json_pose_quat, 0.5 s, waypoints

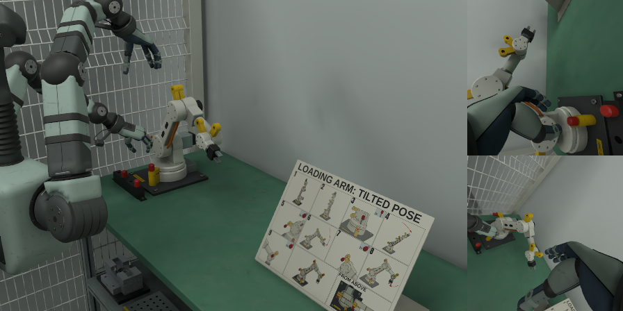R 468 13 1362, 0 0 -100, 100 0 0, 81, tips 13 -10 103, 18 89 104, 3 90 105, -11 90 102. L 619 214 1029, 43 18 -89, -59 80 -12, 35, tips 12 -15 104, 20 -63 105, 5 -63 105, -9 -34 55. Base. Camera -455 -1053 1657, 72 58 -37, 62 -78 -1
{"right": {"position": [0.468, 0.013, 1.362], "rotation": [0.000, -0.707, -0.707, 0.001], "gripper": 0.081, "thumb": [0.013, -0.010, 0.103], "index": [0.018, 0.089, 0.104], "middle": [0.003, 0.090, 0.105], "ring": [-0.011, 0.090, 0.102]}, "left": {"position": [0.619, 0.214, 1.029], "rotation": [0.237, -0.317, 0.918, 0.016], "gripper": 0.035, "thumb": [0.012, -0.015, 0.104], "index": [0.020, -0.063, 0.105], "middle": [0.005, -0.063, 0.105], "ring": [-0.009, -0.034, 0.055]}, "base": [0.000, 0.000, 0.000]}

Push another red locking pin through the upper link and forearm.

{"right": {"position": [0.469, 0.013, 1.362], "rotation": [0.000, -0.707, -0.707, 0.002]}, "left": {"position": [0.614, 0.304, 0.972], "rotation": [0.001, -0.495, 0.869, 0.005], "gripper": 0.034, "thumb": [0.012, -0.016, 0.104], "middle": [0.005, -0.062, 0.105], "ring": [-0.009, -0.034, 0.056]}}
